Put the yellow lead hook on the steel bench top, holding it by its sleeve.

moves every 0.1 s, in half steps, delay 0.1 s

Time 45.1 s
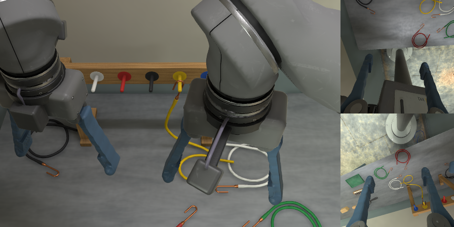C551 R516617312500600500403500523124e590577284 L461623327500600500597500477124e388590355

hold
R502510509496506507500
R505526522489516518460
R508542535483524527460
R508550543480528532460
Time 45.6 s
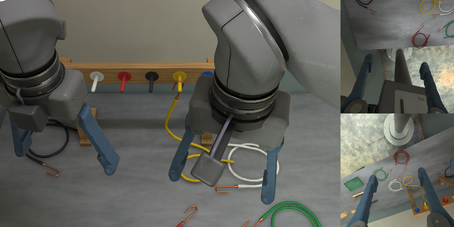C551 R516619314494600497404495528095e592579284 L461623327500600500597500477124e388590355

R507552545479528534460
R507552547479530534460
R509552546479530534478
R507550547479530534500
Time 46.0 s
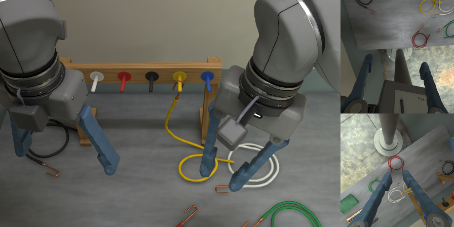C551 R517627321474596487412482545028e598593285 L461623327500600500597500477124e388590355

R507550547479530534500
R506550549479530534500
R506550549479530536500
R506548551479530536500
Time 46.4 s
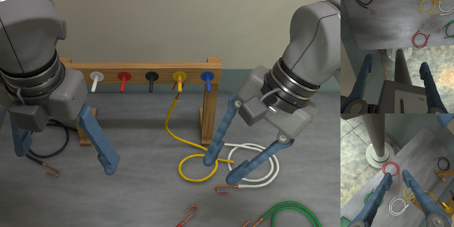C551 R518636329454587482426473561028e602607285 L461623327500600500597500477124e388590355

R504548550479530534500
R503548552479530534500
R503546552479530534500
R503546552479530534500
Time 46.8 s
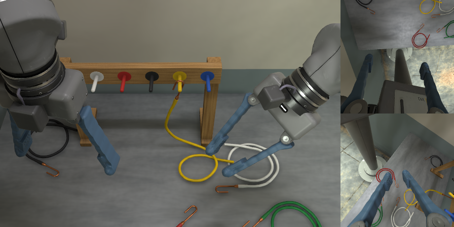C551 R519643337435573481443469576028e604621283 L461623327500600500597500477124e388590355

R503546554481530534500
R501544554481530534500
R501544556479530534500
R498542557479530536500
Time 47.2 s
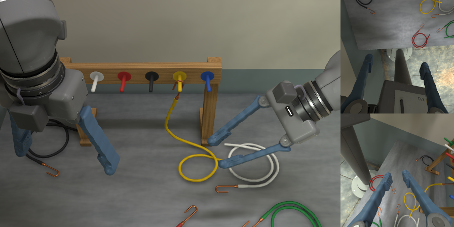C551 R519651346419557486463469588028e604633281 L461623327500600500597500477124e388590355

R498542559479530536500
R498542559479530534500
R496540559479530534500
R493538560479530534500
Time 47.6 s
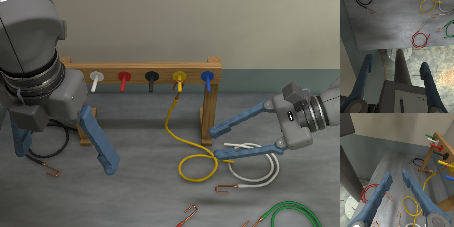C551 R519658356408539494484476596028e602644280 L461623327500600500597500477124e388590355

R493536562479532534500
R490534564479532534500
R486532565479532536500
R484528566479530536500
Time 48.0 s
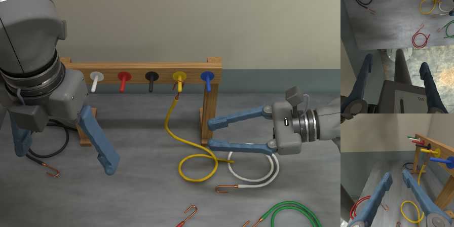C551 R518663366402520507504486599028e598655280 L461623327500600500597500477124e388590355

R479524567479530536500
R477520566479530534500
R474514564480530532500
R471508559480528530500
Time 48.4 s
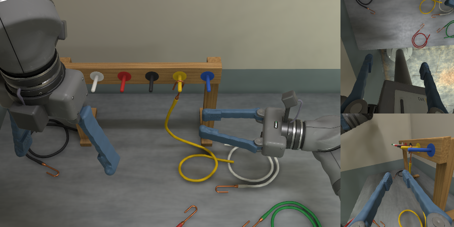C551 R514667377402503522522501598028e591665280 L461623327500600500597500477124e389590355

R474502545485522525500
hold
hold
hold
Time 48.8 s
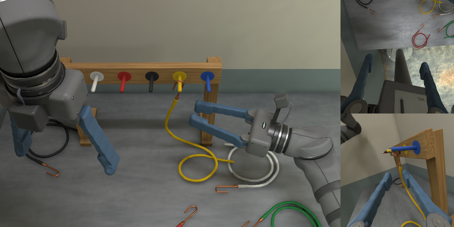C551 R511668384406492533532512594028e585672280 L461623327500600500597500477124e389590355

R500500500500502500500
hold
hold
hold
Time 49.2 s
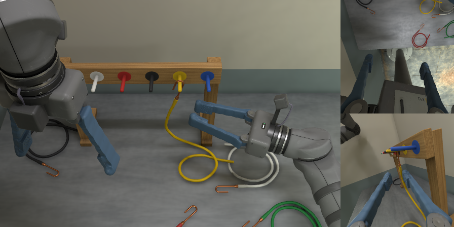C551 R511668384406492534533512594028e585673280 L461623327500600500597500477124e388590355

R482498516
R462498528
R448496536
R447498532
R454498526
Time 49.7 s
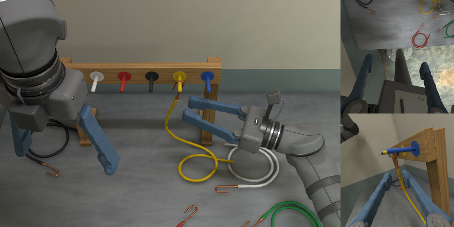C551 R506668387406492534532512594028e582673283 L461623327500600500597500477124e388590355

R462498519
R475498510
hold
R496500501
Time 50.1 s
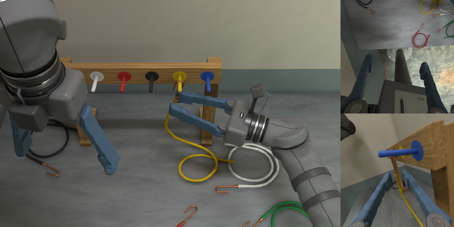C551 R499667391406492533532512594028e578673287 L461623327500600500597500477124e389590355

R500500500500500500472
hold
hold
hold
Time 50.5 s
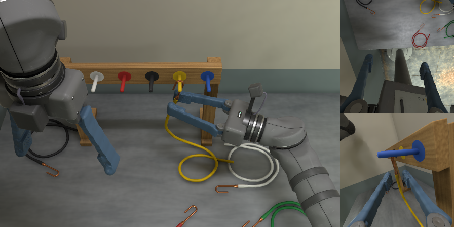C551 R499667391406492534532512594025e578673287 L461623327500600500597500477124e388590355

hold
hold
hold
R500496490
R501490480
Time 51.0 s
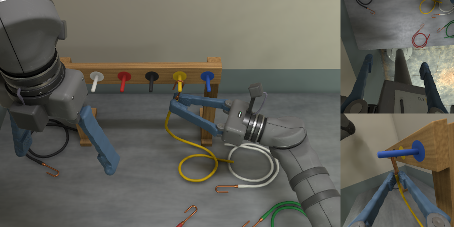C551 R499667391406492534532512594007e578673287 L461623327500600500597500477124e388590355

R503488464
R501486455
R502490451
R499492454
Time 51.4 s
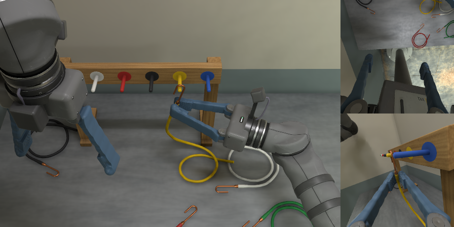C551 R499665385406492534533512594007e581674283 L461623327500600500597500477124e388590355

R500496467
hold
hold
hold
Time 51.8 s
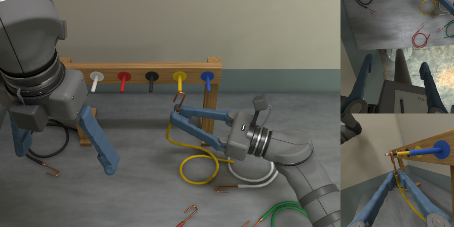C551 R499665380406492534533512594007e584675278 L461623327500600500597500477124e388590355

hold
R498500500500500498500
R494504490511496488500
R488512481520494478500
R485520476528492470500
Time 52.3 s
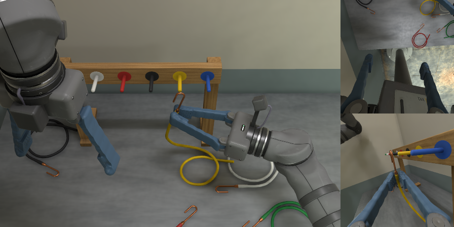C551 R499665380406493533532511594007e584674278 L461623327500600500597500477124e388590355

R483528477532490465500
R484532480534490463500
R483534484534490463500
R483538485533490465500
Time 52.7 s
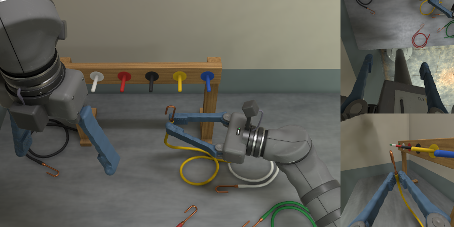C551 R496669376404505528528489595007e587671279 L461623327500600500597500477124e388590355

R484540488533490465500
R484542488534490463500
R484542490534490463500
R485542492532490463500
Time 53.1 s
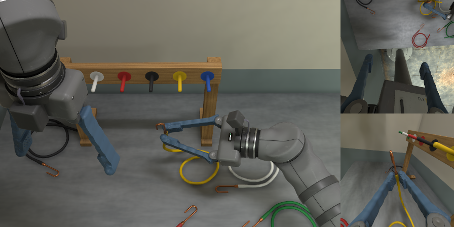C551 R493675374405519525518466592007e588668281 L461623327500600500597500477124e388590355

R487542493532490465500
R487542493533490465500
R489544493533490465500
R487546495534490463500
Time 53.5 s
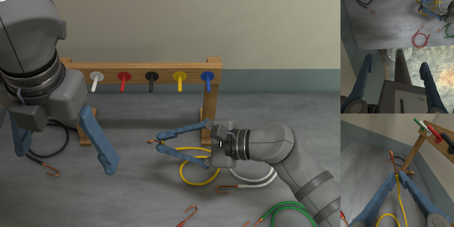C551 R491682373409533525504447585007e589665282 L461623327500600500597500477124e388590355

R488546497534490463500
R488546497534490463500
R490546498533490465500
R490548498533490465500
